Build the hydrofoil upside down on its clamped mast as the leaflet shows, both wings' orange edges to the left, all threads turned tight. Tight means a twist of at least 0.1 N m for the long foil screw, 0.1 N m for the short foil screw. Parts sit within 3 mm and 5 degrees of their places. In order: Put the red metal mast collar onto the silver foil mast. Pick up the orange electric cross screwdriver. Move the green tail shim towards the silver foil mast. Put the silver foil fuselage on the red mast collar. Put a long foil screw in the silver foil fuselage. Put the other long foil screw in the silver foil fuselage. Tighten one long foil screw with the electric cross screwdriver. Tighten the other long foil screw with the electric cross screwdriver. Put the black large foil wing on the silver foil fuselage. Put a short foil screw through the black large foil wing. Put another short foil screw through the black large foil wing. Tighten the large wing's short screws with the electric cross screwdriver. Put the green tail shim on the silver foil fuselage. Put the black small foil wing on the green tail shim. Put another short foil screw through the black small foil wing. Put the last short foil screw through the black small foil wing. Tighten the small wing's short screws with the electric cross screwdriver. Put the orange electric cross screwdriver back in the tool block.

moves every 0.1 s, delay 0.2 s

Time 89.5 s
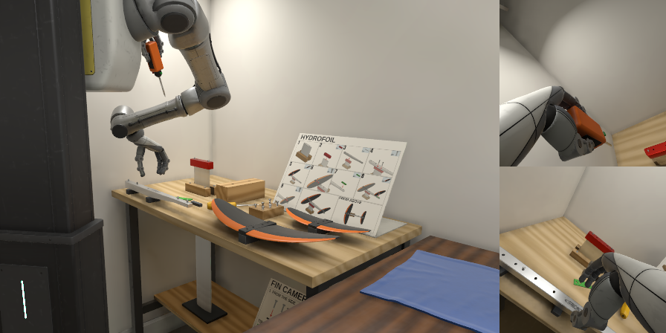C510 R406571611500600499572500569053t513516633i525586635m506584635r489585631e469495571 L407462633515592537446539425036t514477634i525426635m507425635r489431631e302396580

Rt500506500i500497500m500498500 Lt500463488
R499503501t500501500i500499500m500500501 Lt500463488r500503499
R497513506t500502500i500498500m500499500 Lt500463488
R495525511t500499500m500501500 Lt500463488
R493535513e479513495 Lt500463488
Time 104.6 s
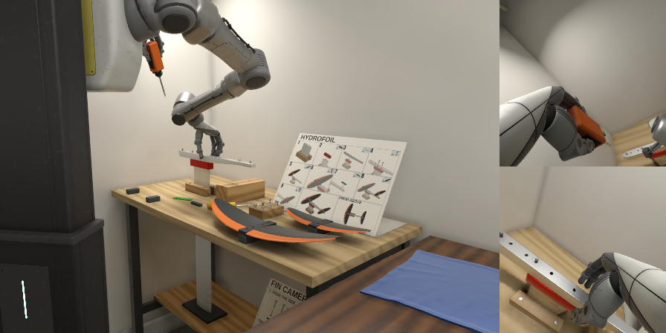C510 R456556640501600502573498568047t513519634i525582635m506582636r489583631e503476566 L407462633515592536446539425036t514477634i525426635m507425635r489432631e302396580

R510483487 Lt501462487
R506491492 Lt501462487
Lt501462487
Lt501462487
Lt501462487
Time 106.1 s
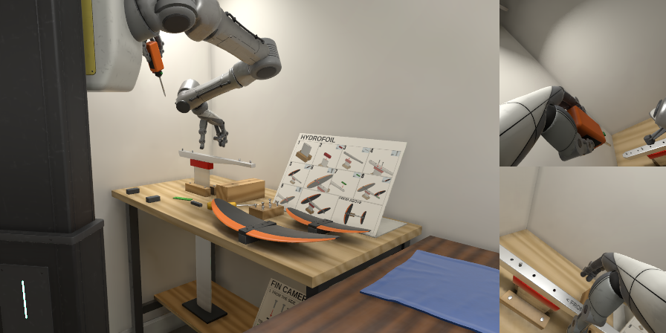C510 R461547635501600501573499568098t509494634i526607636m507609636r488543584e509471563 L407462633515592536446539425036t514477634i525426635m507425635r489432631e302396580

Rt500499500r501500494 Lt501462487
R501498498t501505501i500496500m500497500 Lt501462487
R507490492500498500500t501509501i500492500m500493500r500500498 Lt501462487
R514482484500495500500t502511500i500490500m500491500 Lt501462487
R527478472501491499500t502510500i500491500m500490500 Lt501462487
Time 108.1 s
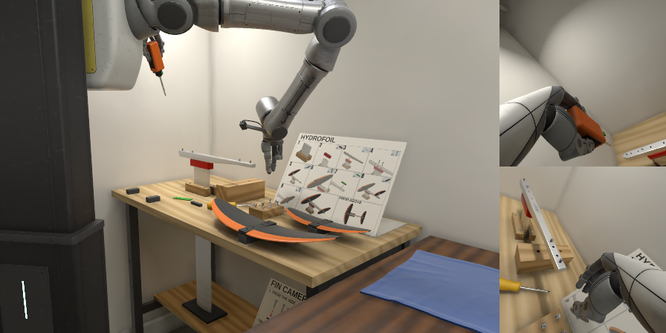C510 R517565581501600505518495598022t515532634i526569635m507570635r489543571e549455499 L407462633515592537446539425036t514477634i525426635m507425635r489432631e302396581

R505514493t499495502i501504501m500502501r500500501 Lt501462487
Lt501462487
Rm500502501r500500501 Lt501462487
Lt501462487
Lt501462487
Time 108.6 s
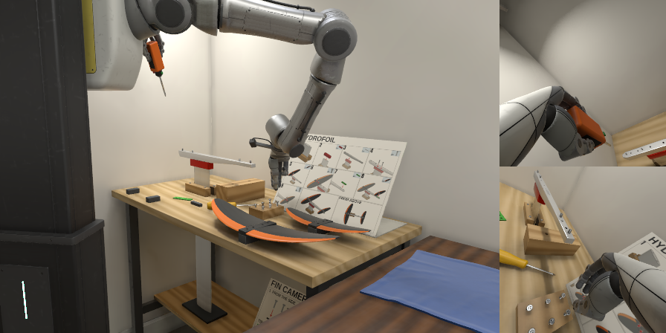C510 R521575576501600505511495599021t516532635i526569635m507569635r489544571e548464495 L407462633515592537446539425036t514477634i525426635m507425635r489432631e302396581

Lt501462487
R498500499 Lt501462487e501503498
R494505501 Lt501462487
R489512503 Lt501462487
R487518504 Lt501462487
R488523503 Lt501462487
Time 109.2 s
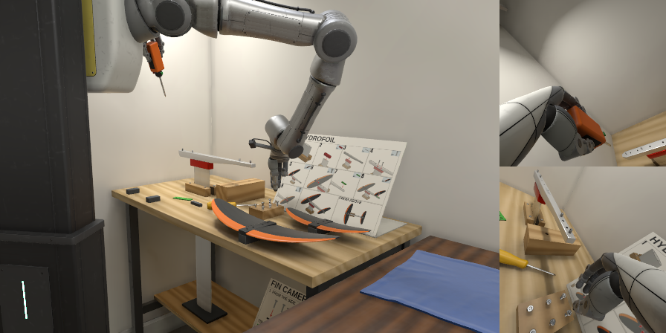C510 R520577577501600505511495599021t515532635i526569635m507569635r489544571e548467496 L407462633515592536446538425036t514477634i525426635m507425635r489432631e302397580

R493520502 Lt501462487
R496515501 Lt501462487
R498508499 Lt501462487
Lt501462487
Lt501462487
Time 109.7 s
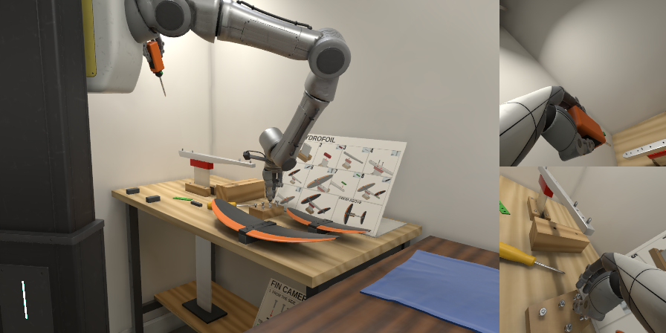C510 R516587578501600505511495599021t515532635i526569635m507569635r489544571e546476498 L407462633515592536446538425036t514477634i525426635m507425635r489432631e302397580

Lt501462487
Lt501462487
Lt501462487
R499498500 Lt501462487
Lt501462487
Lt501462487
R499499499 Lt501462487
Lt501462487r501501500
Lt501462487
Rt501505500i500497500m500497500 Lt501462487
Rt501507500i500495500m500495500 Lt501462487r500502500
Ri500495500 Lt501462487
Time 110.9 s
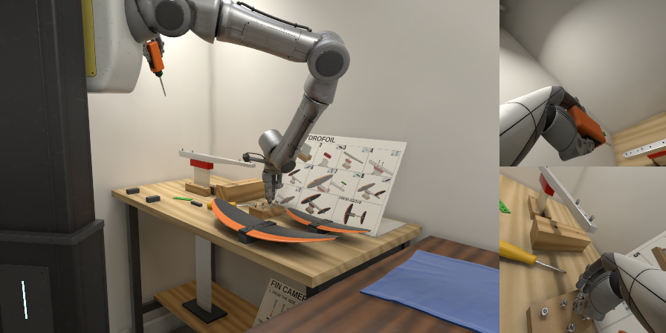C510 R516587578501600505511495599021t516532635i526569635m507569635r489544571e546476498 L407462633515592537446539425036t514477634i525426635m507425635r489432631e302397580

Rt501505500i500495500m500495500 Lt501462487r500501500
Rt501505500i500495500m500495500 Lt501462487r501499500
Rt501505500i499495500m500495500 Lt501462487
Rt500501500i499494500m500498500 Lt501462487
Rm500501500 Lt501462487r500502500
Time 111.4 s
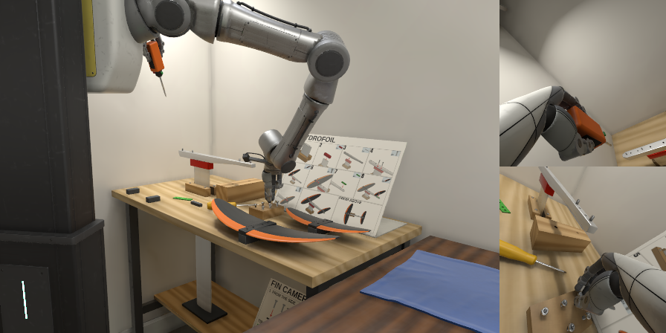C510 R516587578501600505511495599004t517541635i526561636m507562636r489544571e546476498 L407462633515592537446539425036t514477634i525426635m507425635r489431631e302397580

Rt501504498i500499499m500498499r500500499 Lt501462487
Ri500501499r500500498 Lt501462487r500501500
Lt502462487r500498500
Lt502462487
Lt502462487r501500500
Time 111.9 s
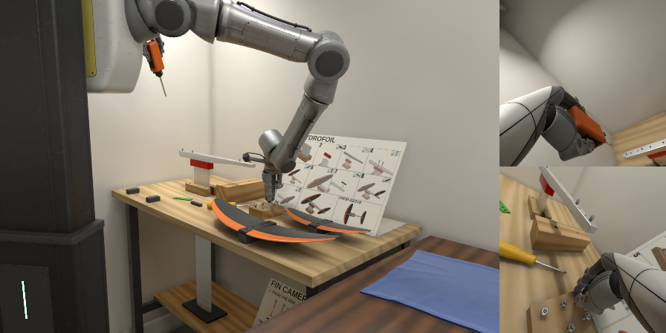C510 R516587578501600505511495599003t517542634i526560635m507561636r489544570e546476498 L407462633515592537446538425036t514477634i525426635m507425635r489432631e302397580

Lt501462487m499515494r501503499
Lt501462487
R499495499 Lt502462487r500502500
R499488499 Lt502462487
R499482499 Lt502462487r500501500
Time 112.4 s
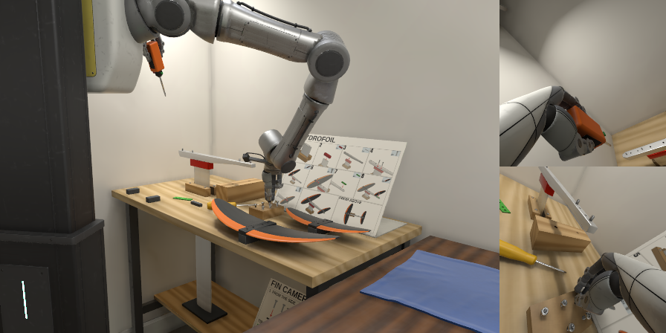C510 R516587578501600505511495599003t517542634i526560635m507561636r489544569e546476498 L407462633515592537446539425036t514477634i525426635m507425635r489432631e302397580

R499481499e503485504 Lt502462487r501498500
R499478499 Lt502462487
R499474499 Lt502462487r501501500
R499466499 Lt502462487i498518495r500503499
R498456499 Lt502462487
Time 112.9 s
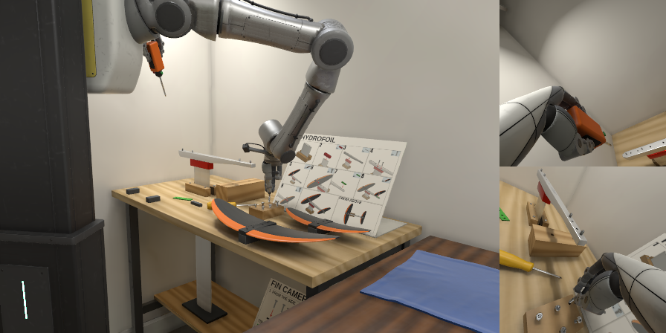C510 R516578578501600505511494599003t517542634i526560635m507561636r489544569e547469498 L407462633515592537446539425036t514477634i525426635m507425635r489431631e302397580

R498445500 Lt502462487r500501500
R497439501e502452492 Lt502462487
R491439507 Lt502462487
R482444518 Lt502462487r501500500
R471456529 Lt502462487
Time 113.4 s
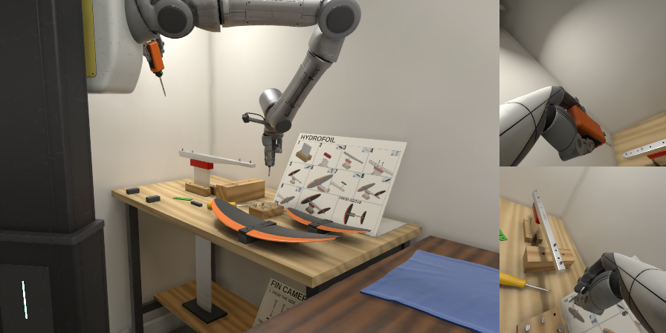C510 R516553579501600506511494599003t517542634i526560635m507561636r489544569e549450494 L407462633515592537446539425036t514477634i525426635m507425635r489432631e302397580

R463473539 Lt502462487
R458487545e493516551 Lt502462487
R456495547e489519558 Lt502462487r500501499
R455497547e485519561 Lt502462487
R454497547e480519560 Lt502462487r500502499
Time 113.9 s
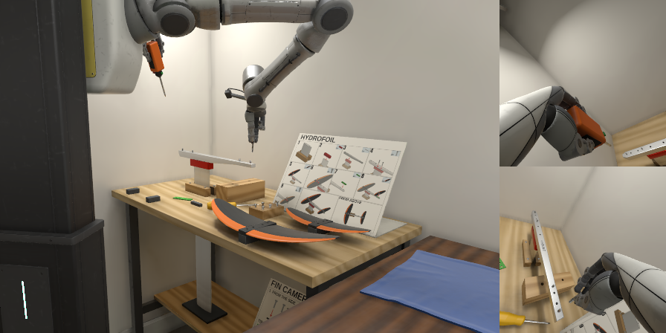C510 R499537597501600505511495599003t517542634i526560635m507561636r489544569e548445506 L407462633515592537446538425036t514477634i525426635m507425635r489431631e302397580

R454498547e476519558 Lt502462487
R455498547e471516558 Lt502462487
R456498547e468514555 Lt502462487
R456499547e465513552 Lt502462487
R458499544e463512548 Lt502462487
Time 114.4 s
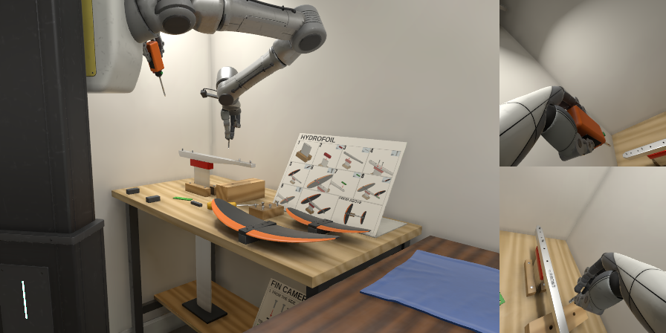C510 R474537624501600504511495599003t517542634i526560635m507561636r489544569e534455540 L407462633515592537446539425036t514477634i525426635m507425635r489432631e302397580

R462498539e465510540 Lt502462487
R471502530e471510530 Lt502462487
R482508518 Lt502462487
R492510508 Lt502462487
Lt501462487
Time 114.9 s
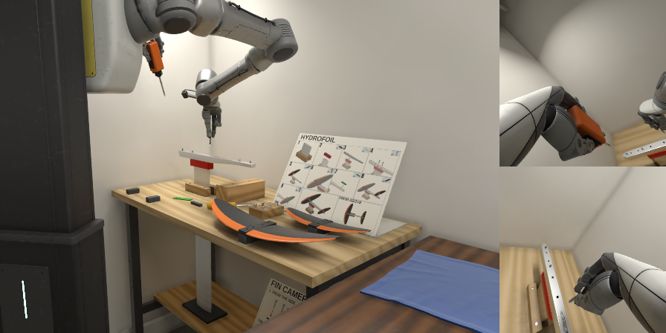C510 R458538641501600504511496599003t517542634i526560635m507561636r489544569e520458556 L407462633515592537446539425036t514477634i525426635m507425635r489432631e302397580

R500501499 Lt501462487
Lt501462487
Lt501462487
Lt501462487
Lt501462487
Lt501462487i498519494
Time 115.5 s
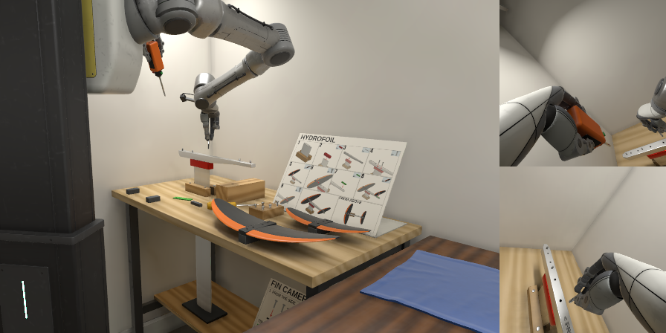C510 R457541642501600505511495599003t517542634i526560635m507561636r489544569e518461558 L407462633515592537446539425036t514477634i525426635m507425635r489432631e302397580

Lt501462487
Lt501462487
Lt501462487
R500499498 Lt501462487
Lt501462487
Lt501462487
Lt501462487
Lt501462487
R499499499 Lt501462487
R496503500 Lt501462487
R493507501 Lt501462487m499515495
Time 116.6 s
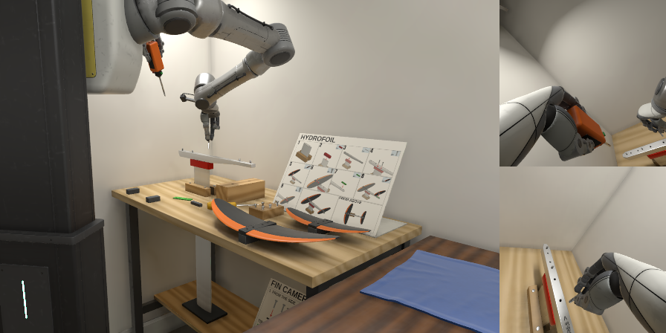C510 R457541642501600505511495599003t517542634i526560635m507561636r489544569e518461558 L407462633515592537446539425036t514477634i525426635m507425635r489432631e302397580

R491509502 Lt501462487
R492508502 Lt501462487
R494507500 Lt501462487
R498505499 Lt501462487
R499502499 Lt501462487
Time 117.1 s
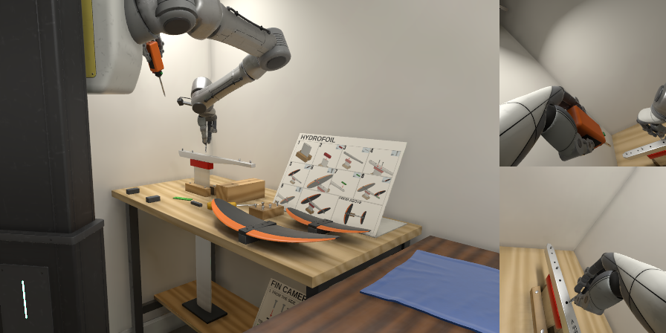C510 R454545644501600505511495599003t517542634i526560635m507561636r489544569e515465560 L407462633515592536446539425036t514477634i525426635m507425635r489432631e302397580

Lt501462487
Lt501462487
Lt501462487
Lt501462487
R500499498 Lt501462487
Lt501462487
Lt501462487
R499500499 Lt501462487
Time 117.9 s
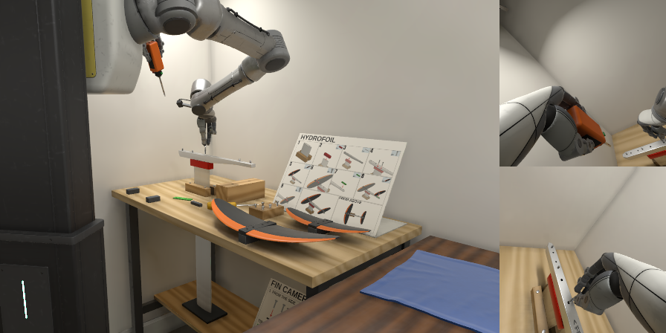C510 R453546644501600505511495599003t517542634i526560635m507561636r489544569e514466560 L407462633515592537446539425036t514477634i525426635m507425635r489432631e302397580

Lt501462487
R499500499 Lt501462487
R500500499 Lt501462487
R500501498 Lt501462487
R500501498 Lt501462487
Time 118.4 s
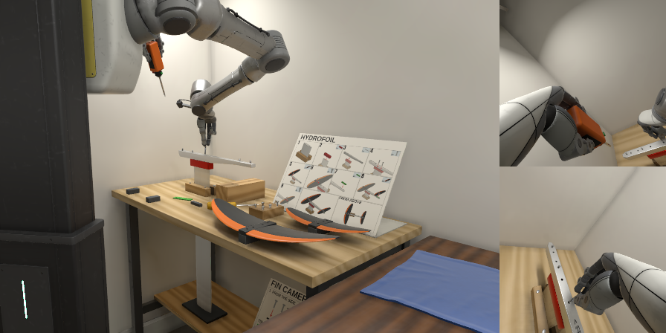C510 R453546644501600505511495599003t517542634i526560635m507561636r489544569e514466560 L407462633515592537446539425036t514477634i525426635m507425635r489432631e302397580

R499501498 Lt501462487
R499501499 Lt501462487
R500502499 Lt501462487
R500502499 Lt501462487
R500502498 Lt501462487
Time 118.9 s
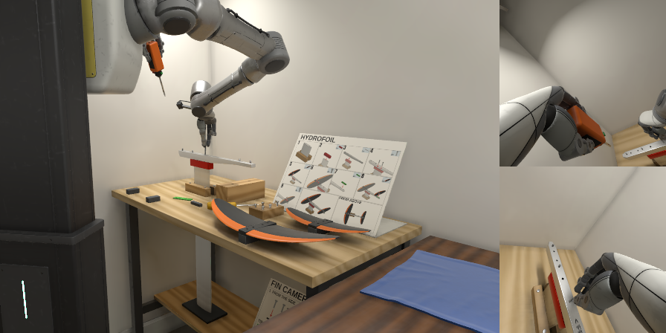C510 R453547644501600505511495599003t517542634i526560635m507561636r489544569e514467560 L407462633515592537446539425036t514477634i525426635m507425635r489432631e302397580

Lt501462487
Lt501462487
Lt501462487
Lt501462487
Lt501462487
Lt501462487
R499499499 Lt501462487
R499500499 Lt501462487
R500502499 Lt501462487
R500503499 Lt501462487
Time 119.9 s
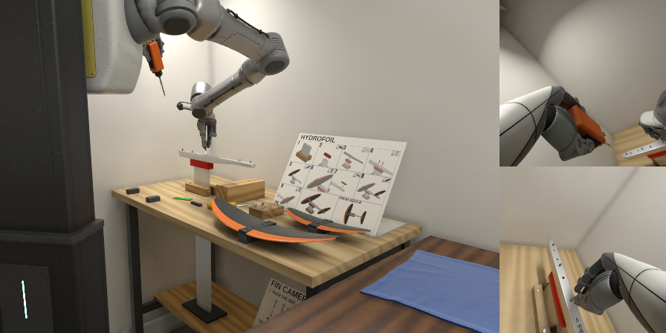C510 R453549644501600505511495599003t517542634i526560635m507561636r489544569e514468560 L407462633515592537446539425036t514477634i525426635m507425635r489432631e302397580

R500503499 Lt501462487
R500503499 Lt501462487
R500503499 Lt501462487
Lt501462487
Lt501462487
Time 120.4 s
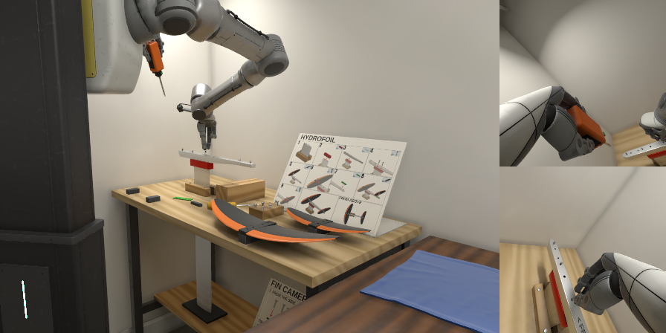C510 R454550644501600505511495599003t517542634i526560635m507561636r489544569e514469560 L407462633515592537446539425036t514477634i525426635m507425635r489432631e302397580

Lt501462487
Lt501462487
Lt501462487
Lt501462487
Rt500502500m500498499r500500499 Lt501462487
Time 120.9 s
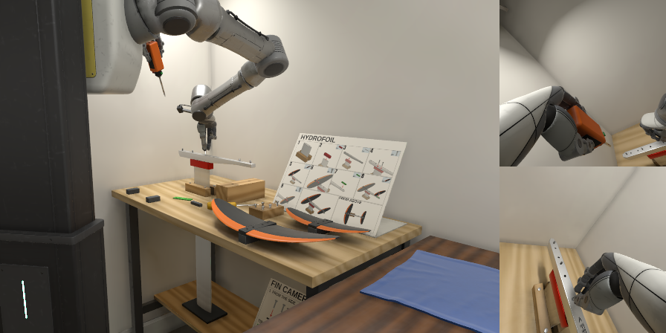C510 R454551644501600505511495599003t517542634i526560636m507561636r489544569e514470560 L407462633515592537446539425036t514477634i525426635m507425635r489432631e302397580

Rt500501500m500499500 Lt501462487
Rt500500499i500501500m500501500r500500501 Lt501462487r501501500
Rt500500499r500500501 Lt501462487
Rt500499500i500502500m500501500 Lt501462487
Rt500498500m500501500 Lt501462487r500502500
Rt499497500i500503500m500504500 Lt501462487
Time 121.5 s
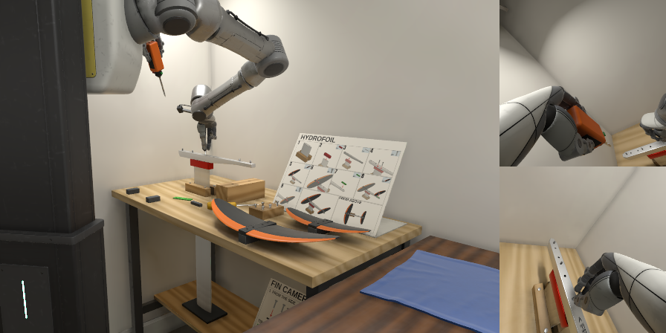C510 R454551644501600505511495599004t517541634i526561636m507562636r489544569e514470560 L407462633515592537446539425036t514477634i525426635m507425635r489431631e302397580

Rt499494500i500506500m500506500 Lt501462487m500515494r500501500
Rt499493500i500507500m500506499r500500501 Lt501462487r501499500
Lt501462487
Ri500502500m500501500r500500501 Lt500462487
Rr500500501 Lt501462487r500502500
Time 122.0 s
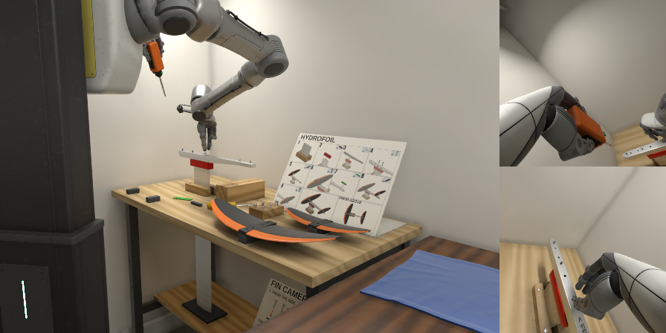C510 R454551644501600505511495599017t516535634i526568635m507568635r489544570e514470560 L407462633515592537446539425036t514477634i525426635m507425635r489431631e302397580

R500497498t500499500e498495503 Lt501462487
R501487496 Lt501462487r500501500
R505476493 Lt501462487r500498500
R517472481 Lt501462487
R529475468 Lt501462487r501500500
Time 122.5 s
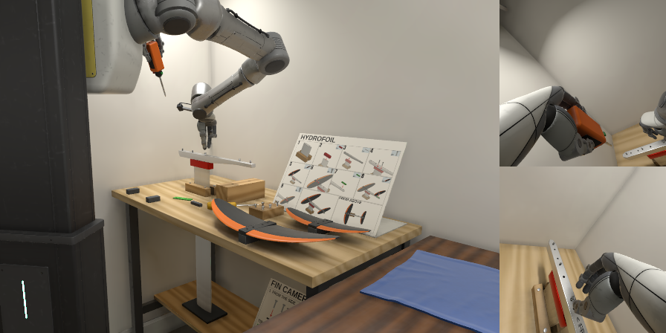C510 R454548643501600506511494599021t516532634i526570635m507569635r489544571e514467560 L407462633515592536446539425036t514477634i525426635m508425635r489431632e302397580

R539483459e536482464 Lt501462487r501503499
R544492454e536483459 Lt501462487
R545498452 Lt501462487r500501500
R545500452 Lt501462487r500501500
R545500453 Lt501462487
